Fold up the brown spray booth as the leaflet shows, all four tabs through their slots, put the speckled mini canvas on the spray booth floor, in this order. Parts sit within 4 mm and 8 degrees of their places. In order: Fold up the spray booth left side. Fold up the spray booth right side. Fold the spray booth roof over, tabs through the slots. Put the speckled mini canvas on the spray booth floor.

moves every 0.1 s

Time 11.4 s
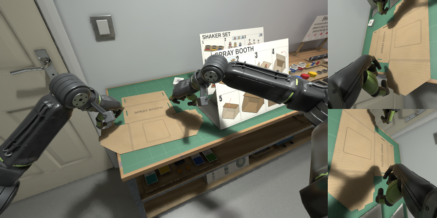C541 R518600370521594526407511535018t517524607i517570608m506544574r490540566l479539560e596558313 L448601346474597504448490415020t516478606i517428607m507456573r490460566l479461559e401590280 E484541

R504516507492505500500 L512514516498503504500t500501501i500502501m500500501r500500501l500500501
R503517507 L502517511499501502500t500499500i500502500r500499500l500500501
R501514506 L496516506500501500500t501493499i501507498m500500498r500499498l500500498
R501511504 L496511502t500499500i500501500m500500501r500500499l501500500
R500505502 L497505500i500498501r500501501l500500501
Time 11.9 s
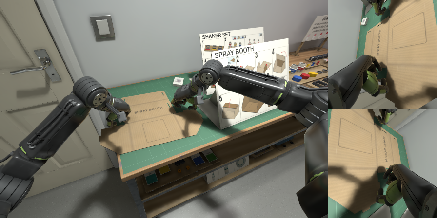C541 R520609373522596518409514538018t517524607i517570608m506544574r490540566l479539560e594561315 L451609352471596503446486417013t517473606i518434606m507457573r490459564l479461558e405591282 E484541

Lt500503501l500500501
Lr500500501
hold
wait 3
R499497498 L499497498
hold
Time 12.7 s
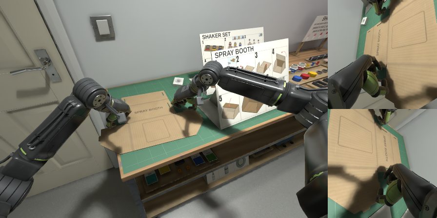C541 R520609374522596518409514538018t517524607i517570608m506544574r490540566l479539560e594561315 L450609352471596503446486417018t517476606i517430607m507457575r490460566l479461559e404592282 E484541

hold
L499499499
hold
R499499499
R495504499 L497504499
R491510498 L494510499
R492512498 L494512499
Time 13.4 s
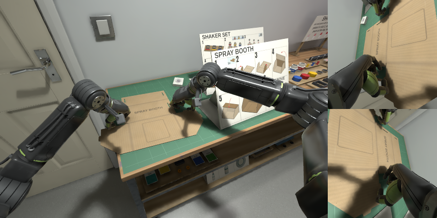C541 R518611373522596518409514538018t517524607i517570608m506544574r490540566l479539560e593562316 L449611352471596503446486417018t517476606i517430607m507457575r490460566l479461559e403593281 E484541

R496510499 L497509498
R498505495 L499505495
R496501490 L498501490
R494501485 L495500485
R492501481500500499500 L493500483
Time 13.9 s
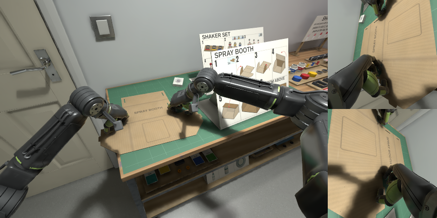C541 R516614370521596519409513539017t517524607i517569607m506544574r490540566l479539560e593563316 L447614349471596503446486417018t517476606i517430607m507457575r490460566l479461559e401595278 E484541

R491501480e500498500 L493500482
R492501480i500502502e500498500 L493500482
R493501483e500499500 L495500484i499500500
R494501486e499498501 L496499488
R496497492e497498502 L497494495
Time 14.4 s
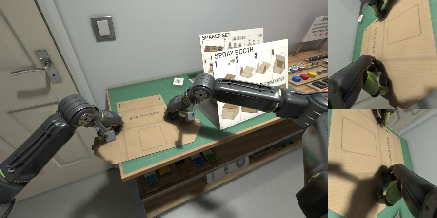C541 R512614362522596519409513539017t517524606i517569607m506544574r490540566l479539560e594562316 L444614341471596504446486417018t517476607i517430607m507457575r490460566l479461559e396597273 E484541

R498491499 L497488501
R497484498501497500500 L494483495503501499500
R494480490503494501500 L489483483508502497500
R490485480505490502500i500499499 L482490472512504496500
R487494475507487503500 L479500466514505495500
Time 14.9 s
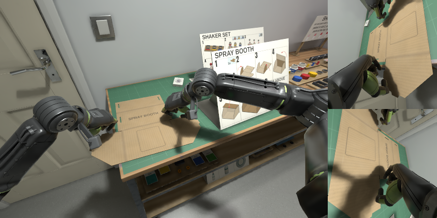C541 R509607358518595525405510531018t517524606i517571608m506544574r490540566l479539560e595561315 L440607335474596514443497418018t517476606i517430608m507457575r490460566l479461559e389597265 E484541

R486501474508486503500 L481505469513504496500
R486503475508485503500 L485504476510503497500
R487503476507485503500 L492502486505502498500
R487503475507486503500
R487503475507486503500
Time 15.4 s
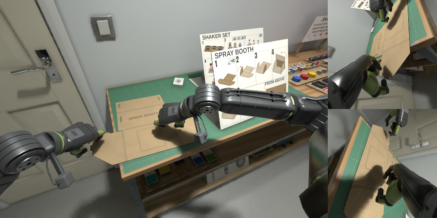C541 R501608345504591542400502505018t517524606i517570608m506544574r490540566l479539560e598563313 L434609325480593530439512422018t517476607i517430608m507457575r490460566l479461559e380600246 E484541

R487503475507485503500 L500499500
R487503475507485503500
R487503474508485503500
R488502476507487503500e499501500
R489502480506489502500e500502501
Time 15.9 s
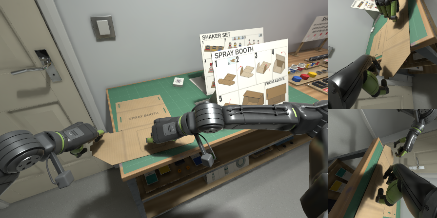C541 R494610332486584553403498477018t517524606i517570608m506544574r490540566l479539560e599566312 L433609325480593530439512422018t517476606i517430608m507457575r490460566l479461559e379600246 E484541

R493501488504492501500e499502501
R498500495501497501500
hold
hold
R500499499
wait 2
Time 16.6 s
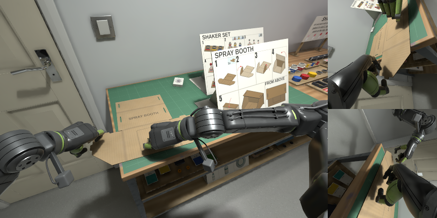C541 R492610329481582554404497471018t517524606i517570608m506544574r490540566l479539560e598566312 L433609325480593530439512422018t517476607i517430608m507457575r490460566l479461559e379600246 E484541

hold
hold
hold
R501500500 L501499499
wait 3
R501503499500499500500 L499501501506501495500
R502508499 L497502503512502490500
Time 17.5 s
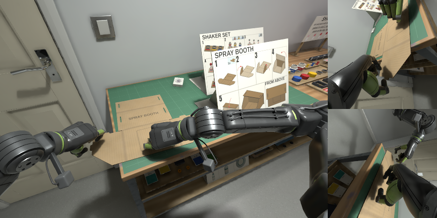C541 R492611329481582554404497470018t517524606i517570608m506544574r490540566l479539560e599567311 L434609326483593533439517422018t517476606i517430608m507457575r490460566l479461559e379601243 E484541

R502511499500499500500 L495504500514503489500
R501510499 L496506497514503488500
R501511499 L498509497514503488500
R501513499t501499501 L499511498514504488500
R501513499 L501511499514504488500
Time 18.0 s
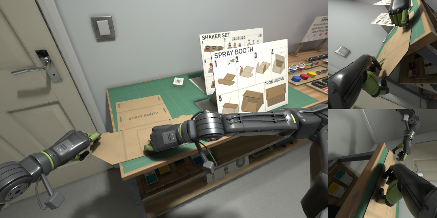C541 R492614330479581555405496470018t515524605i517570606m506544574r490540566l479539560e599568312 L433613327506582557442549435018t517476606i517430608m507457575r490460566l479461559e377603223 E484541

Rt502499502 L504509501513503489500
Ri500501502 L510505504509501493500
Ri500501503 L515501506502500498500
Rt503499502 L513492506494501505500
Rt504498502 L509484506489501511500
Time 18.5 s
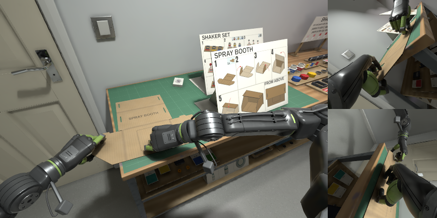C541 R492614330480581555405496470017t515524605i517570606m506544574r490540566l479539560e599568312 L438614329513576563444559441018t517476607i517430608m507457575r490460566l479461559e380608222 E484541

Rt504498503 L507477506487501513500
Ri499501504 L507472505487502513500
Ri499502504 L511469506490504511500e501485550
Rt505498503 L516469508493507508500e506485548
L523469510494510507500
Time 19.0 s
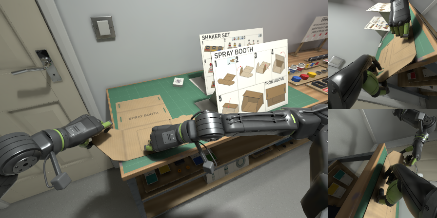C541 R492614330479581555405496470018t515524606i517569607m506544574r490540566l479539560e599568312 L443602330499588548432535436018t517477607i517430608m507457575r490460566l479461559e381602247 E484541

L530471513494511507500
Rt506498503i499504504 L538477516495512507500t500500499
L543484517495512508500
L545494517494512508500
Rt507498503 L545503517494511507500
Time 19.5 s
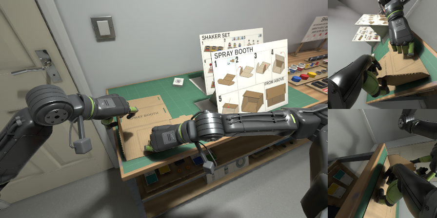C541 R492614329479581555405496469018t515524606i517569607m506544574r490540566l479539560e599568312 L462590337496592539415518450018t517477606i517430608m507457575r490460566l479461559e394591275 E484541

Ri499505504 L542512516497507504500t500499500
L537518513499503502500
L531523510t499499500
Rt508498503i499506504 L525525508
L517523506
